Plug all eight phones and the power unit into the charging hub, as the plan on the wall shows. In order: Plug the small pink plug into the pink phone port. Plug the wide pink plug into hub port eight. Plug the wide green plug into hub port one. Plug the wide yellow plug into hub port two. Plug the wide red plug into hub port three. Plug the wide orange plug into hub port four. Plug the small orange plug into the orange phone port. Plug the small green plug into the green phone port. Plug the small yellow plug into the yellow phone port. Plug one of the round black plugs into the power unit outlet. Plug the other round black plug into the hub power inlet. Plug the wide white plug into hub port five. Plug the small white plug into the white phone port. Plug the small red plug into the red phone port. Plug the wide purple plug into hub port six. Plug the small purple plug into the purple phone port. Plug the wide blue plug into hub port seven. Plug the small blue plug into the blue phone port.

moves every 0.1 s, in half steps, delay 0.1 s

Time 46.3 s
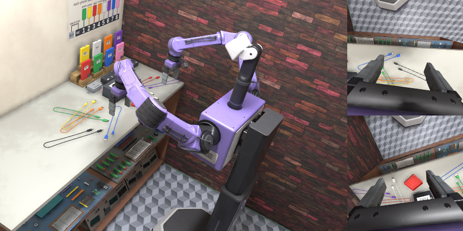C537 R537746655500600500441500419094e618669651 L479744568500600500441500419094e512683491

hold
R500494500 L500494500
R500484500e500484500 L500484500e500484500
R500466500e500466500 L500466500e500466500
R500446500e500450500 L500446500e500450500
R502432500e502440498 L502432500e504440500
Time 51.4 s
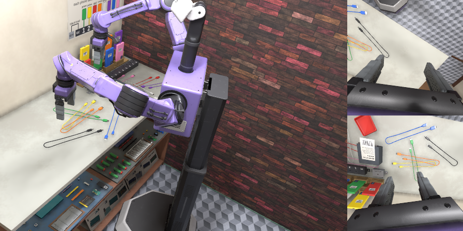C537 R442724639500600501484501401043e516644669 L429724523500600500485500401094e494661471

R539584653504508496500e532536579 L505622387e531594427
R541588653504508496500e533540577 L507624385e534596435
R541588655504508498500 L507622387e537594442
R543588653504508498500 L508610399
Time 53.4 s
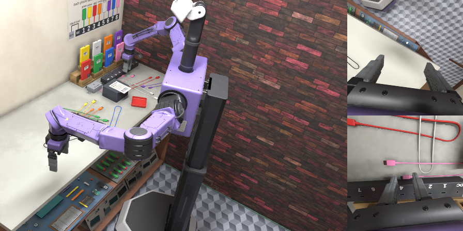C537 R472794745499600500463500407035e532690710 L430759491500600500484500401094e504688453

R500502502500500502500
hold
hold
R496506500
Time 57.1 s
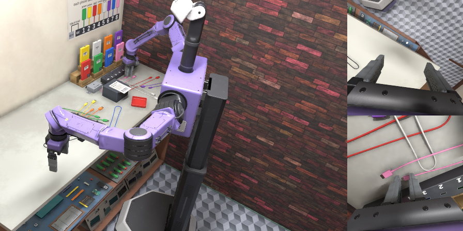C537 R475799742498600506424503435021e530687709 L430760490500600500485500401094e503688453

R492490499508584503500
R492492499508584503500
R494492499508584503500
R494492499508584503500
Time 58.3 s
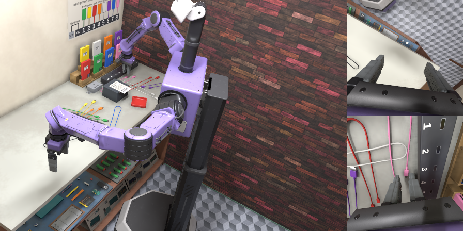C537 R472795741507599515409500542021e511678698 L430760490500600500484500401094e503688453

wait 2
R498522504500516500497
R495544507500528500500
R495556507500528500500
R496554504
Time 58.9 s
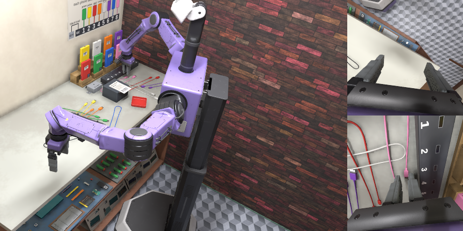C537 R472798741508599515412500547018e510680697 L430759490500600500485500401094e504688453

R498540502 L500500500
R500526500
hold
R502506500500500500500
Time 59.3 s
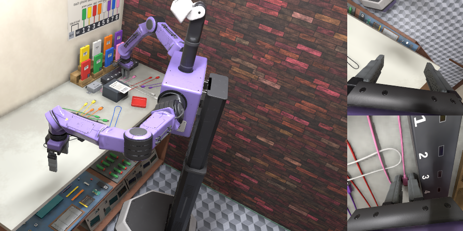C537 R472805742509599514416500554018e507687697 L430760490500600500484500401094e504688453

R500502500
R500500500500500500482
R500500500
hold
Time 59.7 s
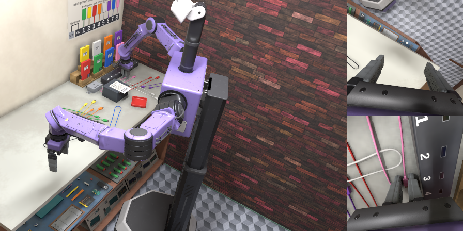C537 R472806742509599514416500554012e507687697 L430760490500600500485500401094e504688453

hold
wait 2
R500478502500494500500
R500454502500482502500
R501436506505458508500
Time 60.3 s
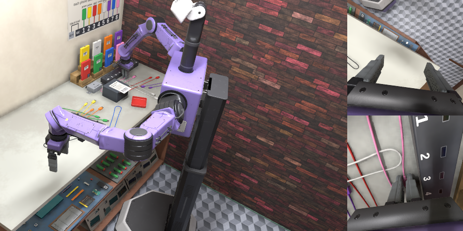C537 R472805742509599514415500553012e507687697 L430760490500600500485500401094e504688453

R503432506507434511500
R503436510511416513500e570436517
R503440512515408513500e578442519
R503446514521406514500e576450515
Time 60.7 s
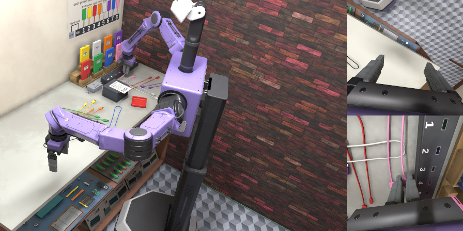C537 R472795743499598518404494527012e514677699 L430760490500600500485500401094e504688453

R501450514525406514500e569454510
R501454514531408513500e557458503
R501456514535410513500
R501460514539412510500
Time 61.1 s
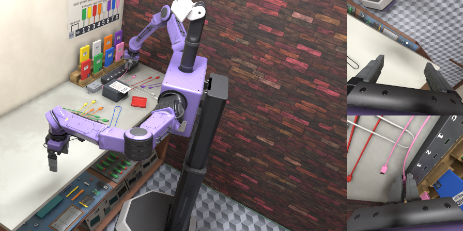C537 R472787745480595526404487475012e525669701 L430759490500600500485500401094e504688453

R502462516541418508500
R500464516543422508500
R500466516545426506500
R497466514549430503500
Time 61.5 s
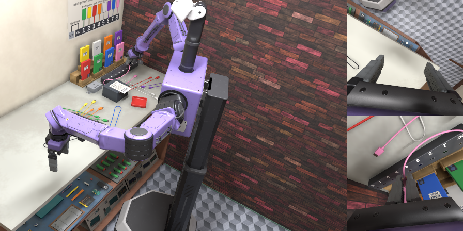C537 R473781748462587532426493433012e524663697 L430759490500600500485500401094e504688453

R498466516551432503500
R498466518555434503500
R500468522558436501500
R500468522562438498500
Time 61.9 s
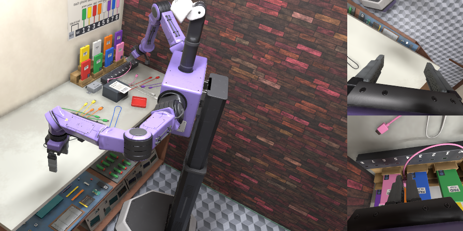C537 R472776750448577536456512411012e511662688 L430760490500600500484500401094e504688453

R500470522564440496500
R498470522568440494500
R498470522569442491500
R496470524571444489500e484526503
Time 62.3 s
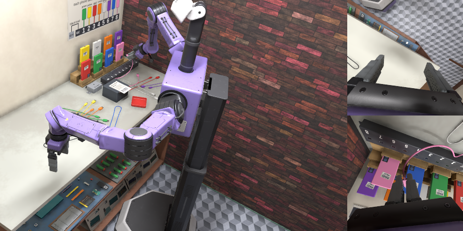C537 R472771754436565541487543411012e506665685 L430760490500600500484500401094e504688453

R496470524575446487500
R496472524577450485500
R496472524579452484500
R494472527581454482500
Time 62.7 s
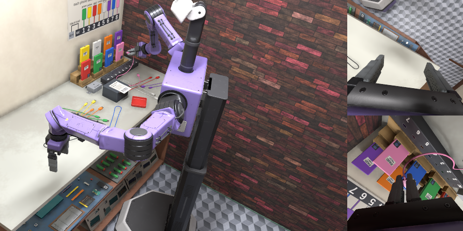C537 R472767757427553543515574434012e503669686 L430759490500600500485500401094e504688453

R492472527582456480500
R493474529582458478500
R491474531584460476500
R491474531586464474500
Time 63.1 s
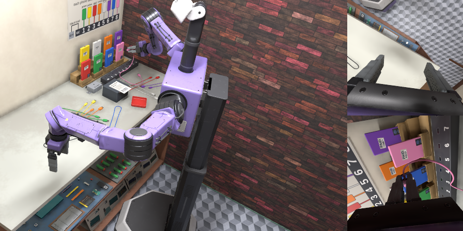C537 R470762761421541545535591478012e499675685 L430760490500600500485500401094e504688453

R487476531588466472500e480540496
R487478531588468472500
R485478532588470470500
R483480534590472469500
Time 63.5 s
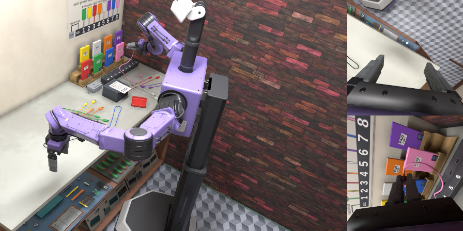C537 R469759766417532546548584527012e495682685 L430760490500600500485500401094e504688453

R479482536589474467500
R475486536589476467500
R470488539589478467500
R464494542589480467500e492560499
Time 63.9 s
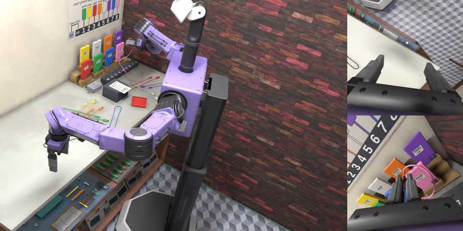C537 R466756772415524547552551568012e492690684 L430759490500600500484500401094e504688453

R456498544585482468500e499560506
R450506545562488476500
R448512541
R461510530
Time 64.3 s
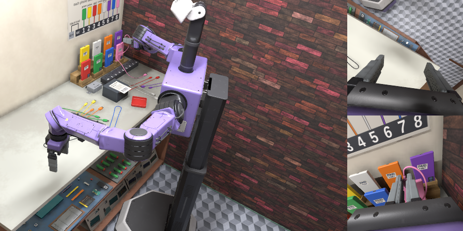C537 R459755779413517547549506587012e491700684 L430759490500600500485500401094e504688453

hold
R493502507
R498500500500500500500
hold
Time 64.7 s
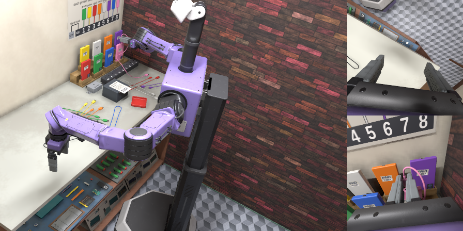C537 R454756782414516547548500588012e493702686 L430760490500600500485500401094e504688453

hold
hold
hold
hold
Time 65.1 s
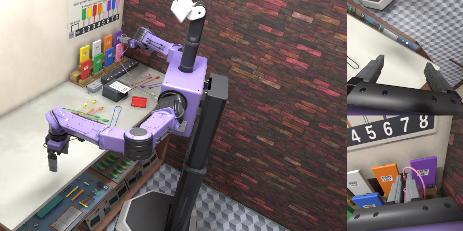C537 R454756782413516547548500588012e493703686 L430760490500600500485500401094e504688453

hold
hold
hold
hold
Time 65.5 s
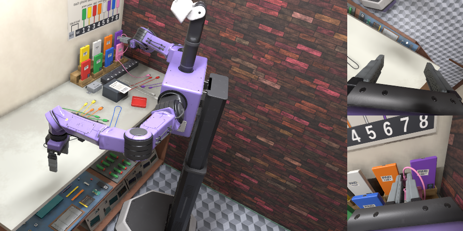C537 R454756782413516547548500588012e493703686 L430760490500600500485500401094e504688453

hold
hold
R498504500
R498508498
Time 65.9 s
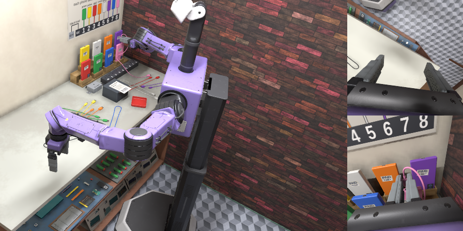C537 R454756782413516547548500588012e493703686 L430760490500600500485500401094e504688453

R498512498
R500514498
R500516500
R500518500
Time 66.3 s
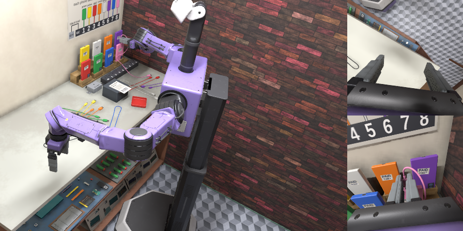C537 R454758782413516547548500588012e493703686 L430760490500600500485500401094e504688453

R502520500
R502524500
R500528502
R500532502
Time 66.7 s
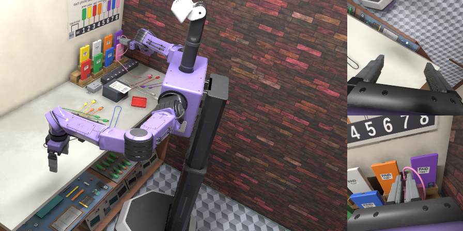C537 R454759782413515548548500588012e493705687 L431760490500600500484500401094e504688453

hold
hold
R500514502
R498506502
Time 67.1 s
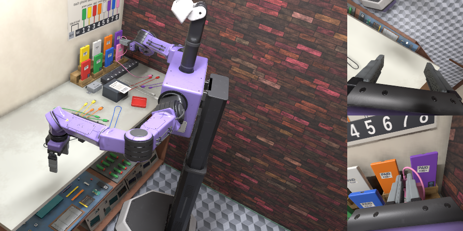C537 R454760782413513548548500588012e494707687 L431760490500600500484500401094e504688453

hold
R498504502
hold
hold
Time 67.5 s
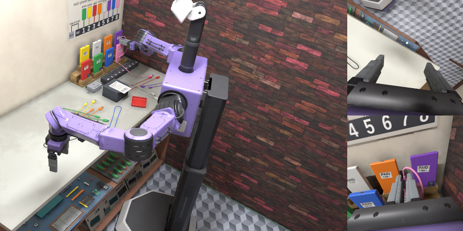C537 R454760782413515547548500588012e493706687 L430760490500600500485500401094e504688453

hold
hold
hold
hold
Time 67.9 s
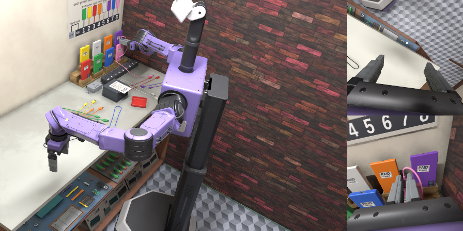C537 R454760782413516547548500588012e493705686 L430759490500600500485500401094e504688453

R500500500500500500500
hold
hold
hold
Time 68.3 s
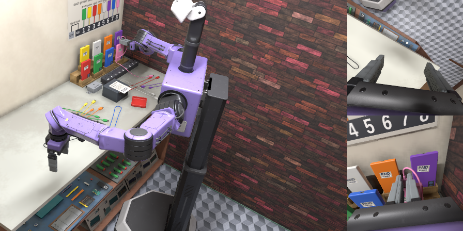C537 R454760782413516547548500588012e493705686 L430760490500600500485500401094e504688453

R500500500500500500510
hold
hold
hold
R510500495500500498500
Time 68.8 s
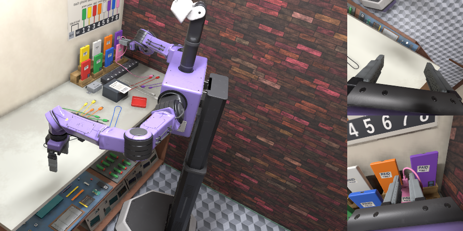C537 R454760782413516547548500588022e493705686 L430759490500600500485500401094e504688453

R531496485502502496500
R555492469505506485500
R580488454513516469500
R595486445519524448504
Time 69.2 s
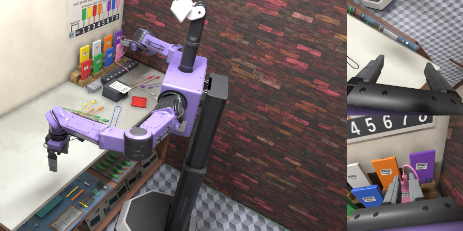C537 R459760780415519549549497587022e492704685 L430759490500600500485500401094e504688453

R601488442521528430500
R597492447518526416500e452446394
R592500453511520409500e462446399
R585506462503512405500
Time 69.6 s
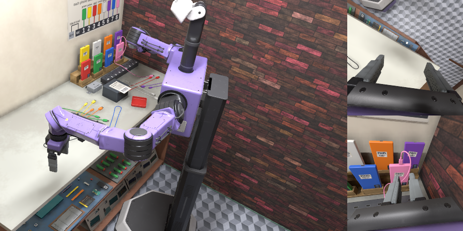C537 R474759771434541563554469578022e483697670 L430760490500600500485500401094e504688453

R579514466493502406500
R574518473485492409500
R568520477478482414500
R562524480472474418500
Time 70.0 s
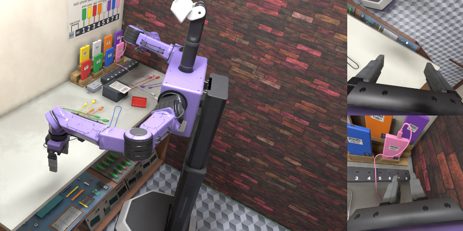C537 R486761765461569561534449579026e480691660 L430760490500600500485500401094e504688453

R559530482467466425500
R561536484463460429500
R561546486460452434500
R565556488456444440500
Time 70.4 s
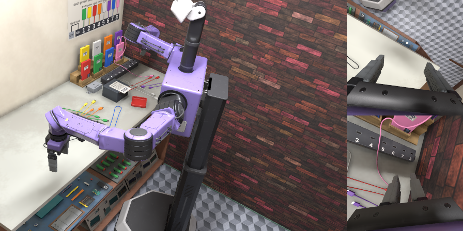C537 R495766762484589542498457590026e481688662 L430760490500600500485500401094e504688453

R567568490453438446500
R569584491451436454500
R572606493456440464500
R564618496467452475500
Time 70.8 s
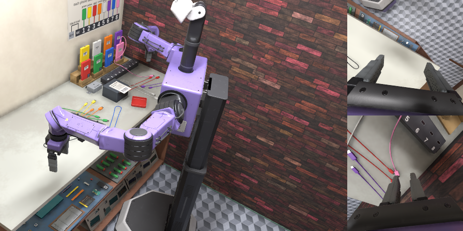C537 R505777761502599517459486590026e485692673 L430760490500600500485500401094e504688453

R548610497481468486500
R530586499
R514552499
hold
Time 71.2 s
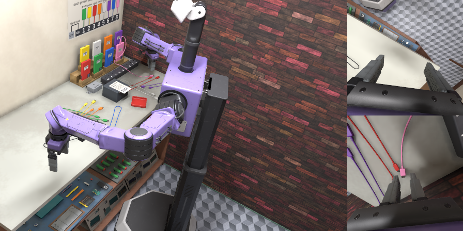C537 R512794761509599506443500582026e491701683 L430759490500600500485500401094e504688453

hold
hold
hold
R502504500509504485500
R504506500517508468500
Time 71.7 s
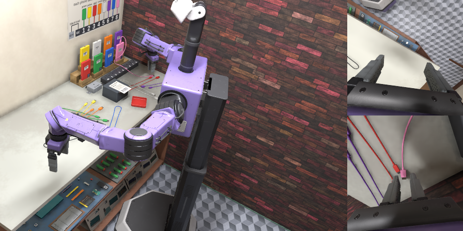C537 R512795760509599506443500582026e491703684 L430760490500600500485500401094e504688453

R506510499526512455500
R506512497530514451500
R506514497531514449500
R506516497532512451500
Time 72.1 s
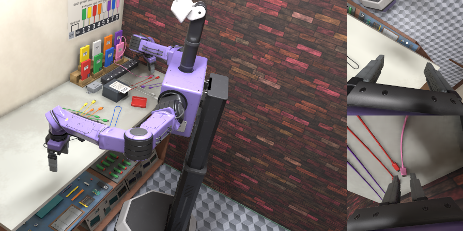C537 R513797760528595516448501585026e487711676 L430760490500600500485500401094e504688453

R504520498523508464500
R502524498
R502528500
R502530500
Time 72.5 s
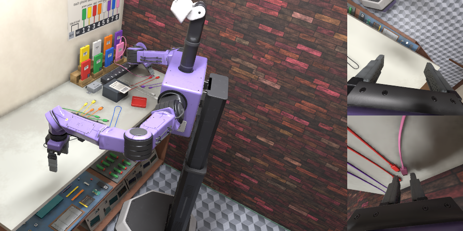C537 R514799760548584525453501588026e486724667 L430760490500600500484500401094e504688453

R502528500
R500520500
R500512500
R500512500500500500475
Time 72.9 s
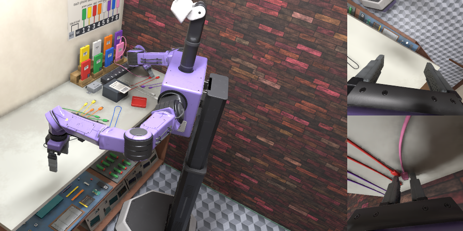C537 R514803760549583526453500588026e487726668 L430760490500600500485500401094e504688453

hold
hold
hold
hold
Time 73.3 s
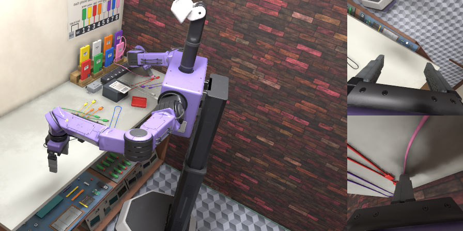C537 R514803760550583526453500588000e487727668 L430760490500600500485500401094e504688453

hold
R500502502500500500500
hold
hold
hold
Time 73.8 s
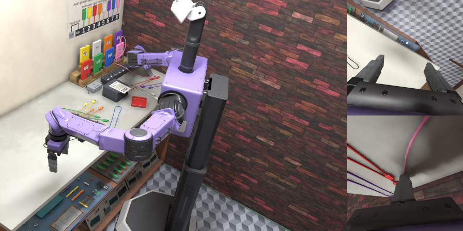C537 R514803760550582526453501588000e487727667 L430760490500600500485500401094e504688453

R500502502500500500500
hold
hold
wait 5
R500500500500500500525
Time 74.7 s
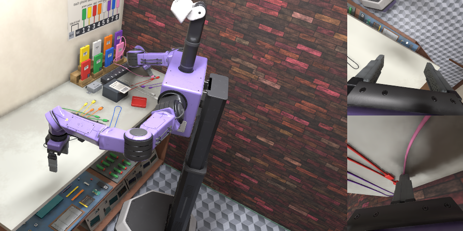C537 R514803760550582526453501588000e487727667 L430760490500600500485500401094e504688453

hold
hold
hold
hold
R500492502500500502500
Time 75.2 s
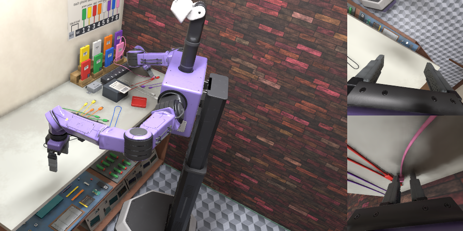C537 R514803760551582526453501588025e487727667 L430759490500600500485500401094e504688453

R500482502
R500466504
R500454502500500502500
R500460500
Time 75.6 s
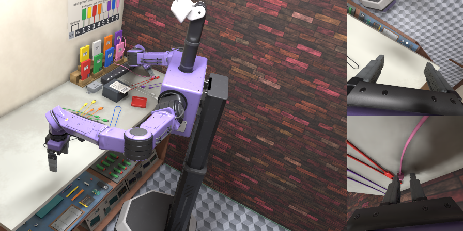C537 R514801760550583526453500588025e486725667 L430759490500600500485500401094e504688453

R500474498
hold
hold
hold
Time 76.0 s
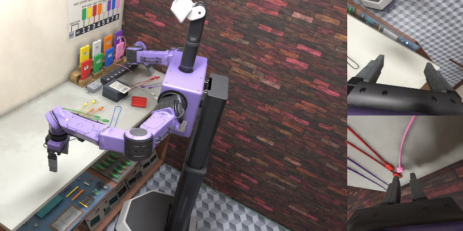C537 R514796760549583526453500588025e485722666 L430760490500600500485500401094e504688453

R494504497495508513495
R485508489489518527500
R479512486485526538500
R476516484484528544500
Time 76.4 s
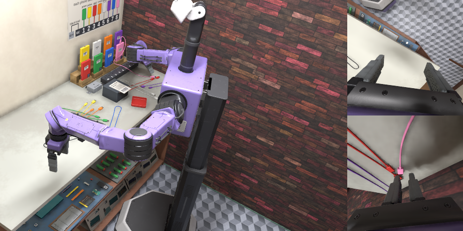C537 R513797759544587521458499591020e485721668 L430760490500600500485500401094e504688453

R476516484482530544500
R476516484484528542500
R483520488487522531500
R489524493
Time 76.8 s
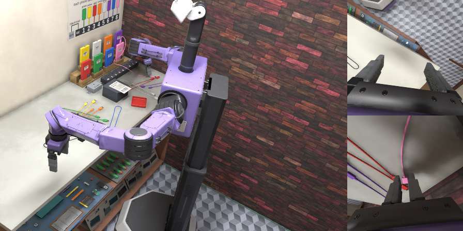C537 R509799757525596508472500596020e487714675 L430760490500600500485500401094e504688453

R496528496
R498530500
R500528500
R502520502
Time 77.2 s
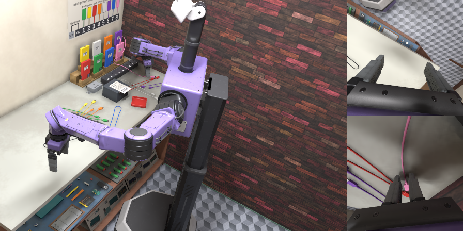C537 R508804756520598504476501597020e488714678 L430760490500600500485500401094e504688453

R508512501
R516506504
R527502506
R535500509
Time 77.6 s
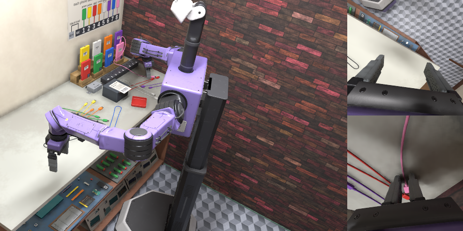C537 R510806756520598504476501597020e489715679 L430760490500600500485500401094e504688453

R535500509
R531500507
R520500504
R512500501500500500480
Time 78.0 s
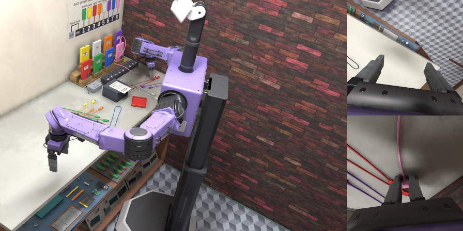C537 R515806758520598504476501597020e490715681 L430759490500600500485500401094e504688453

hold
hold
hold
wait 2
R492470503
